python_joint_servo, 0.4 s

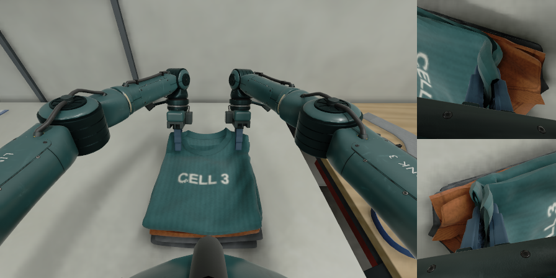R joints 84 -2 -97 21 105 -105 -66, 550 -98 913, -43 1 -90, -90 -1 43, 8. L joints 85 2 -95 32 102 -105 -60, 542 98 918, -41 3 -91, 91 0 -41, 9. Torso joints 399. Base. Head 0 42. Camera 113 0 1334, 74 0 -67, 0 -100 0
right.servo_j([1.470, -0.033, -1.694, 0.373, 1.829, -1.834, -1.156])
right.gripper.move(0.008)
left.servo_j([1.479, 0.043, -1.658, 0.560, 1.784, -1.826, -1.050])
left.gripper.move(0.009)
torso.move(0.399)
base.move(0.000, 0.000, 0.000)
head.move(0.000, 0.731)

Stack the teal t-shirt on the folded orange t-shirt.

right.servo_j([1.478, -0.011, -1.690, 0.419, 1.829, -1.822, -1.131])
right.gripper.move(0.016)
left.servo_j([1.484, 0.045, -1.656, 0.564, 1.781, -1.822, -1.048])
left.gripper.move(0.015)
head.move(0.000, 0.729)
